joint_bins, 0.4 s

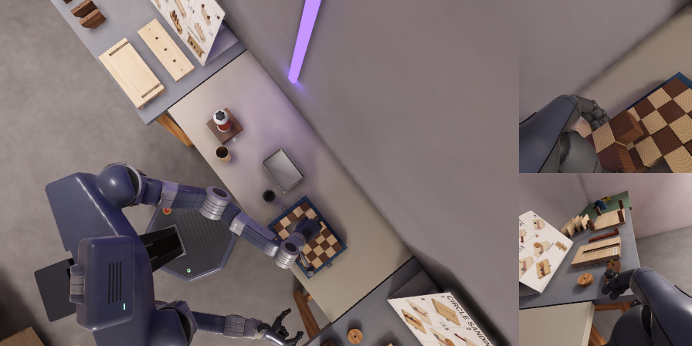R joints -6 -25 37 124 -1 -42 86, 392 -429 141, 82 7 -57, 9 -100 0, 74, tips 15 2 124, 24 91 126, 6 91 125, -10 41 66, -21 40 59. L joints -35 57 -27 47 -13 -87 69, 566 -140 114, 0 1 -100, -95 -30 0, 62, tips 15 -7 124, 23 -83 125, 6 -84 126, -10 -43 56, -22 -42 51. Torso joints 609. Base. Camera 429 16 1457, 3 9 -100, 93 -36 0

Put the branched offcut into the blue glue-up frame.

127 131 127 128 126 125 127 196 128 128 128 128 128 128 128 128 128 128 128 128 128 128 128 128 129 128 126 128 129 128 126 128 128 128 128 128 128 128 128 128 128 128 128 128 128 128 128 87 118 127
